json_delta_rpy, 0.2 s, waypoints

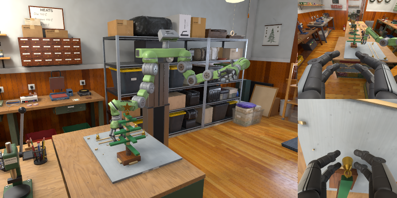R 355 -630 89, 14 2 -99, -18 98 0, 33, tips 18 -24 147, 18 24 147, -18 25 147, -18 -25 147. L 632 98 517, 2 -92 -39, -100 -3 0, 38, tips 18 27 147, 18 -27 147, -18 -27 147, -18 27 147. Base. Camera 1635 -1133 749, -83 49 -25, 51 86 0

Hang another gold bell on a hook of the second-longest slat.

{"right": {"rotation": {"roll": 0.1, "pitch": -0.1, "yaw": 0.1}, "grip": 0.28, "thumb": {"thumb_x": 0.0, "thumb_y": -0.6, "thumb_z": 0.1}, "index": {"index_x": 0.0, "index_y": 1.2, "index_z": 0.2}, "middle": {"middle_x": 0.0, "middle_y": 1.6, "middle_z": -0.5}, "ring": {"ring_x": 0.0, "ring_y": -0.4, "ring_z": -0.1}}, "left": {"position": {"x": -0.1, "y": 0.0, "z": 0.1}, "rotation": {"roll": -0.1, "pitch": 0.1, "yaw": 0.0}, "thumb": {"thumb_x": 0.0, "thumb_y": -0.5, "thumb_z": 0.1}, "index": {"index_x": 0.0, "index_y": -0.1, "index_z": 0.0}, "middle": {"middle_x": 0.0, "middle_y": -0.1, "middle_z": 0.0}, "ring": {"ring_x": 0.0, "ring_y": -0.6, "ring_z": 0.1}}, "base": {"forward": 0.0, "left": 0.1, "turn_left": 0.0}}
